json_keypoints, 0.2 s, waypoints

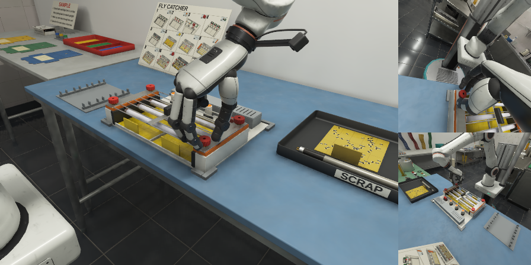R 461 -167 84, 0 0 -100, -91 41 0, 28, tips 20 41 176, 34 90 178, 9 91 178, -14 60 81, -31 59 73. Base. Camera 77 -471 380, 66 55 -50, 65 -76 1
{"arm": {"points": [460.6, -167.8, 204.3, 482.4, -177.1, 84.3, 438.6, -157.3, 84.4], "thumb": [20.5, 41.1, 176.4], "index": [34.1, 90.1, 178.0], "middle": [8.8, 90.8, 177.5], "ring": [-14.0, 60.3, 80.6], "little": [-31.0, 58.7, 73.2]}, "base": [0.0, 0.0, 0.000]}

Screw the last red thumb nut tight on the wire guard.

{"arm": {"points": [461.6, -165.9, 206.5, 488.5, -165.3, 86.4, 433.9, -165.4, 86.6], "thumb": [21.3, 38.5, 176.4], "index": [34.1, 94.2, 178.1], "middle": [8.8, 94.2, 177.6], "ring": [-14.0, 56.3, 86.6], "little": [-30.0, 55.7, 81.2]}, "base": [0.0, 0.1, 0.000]}
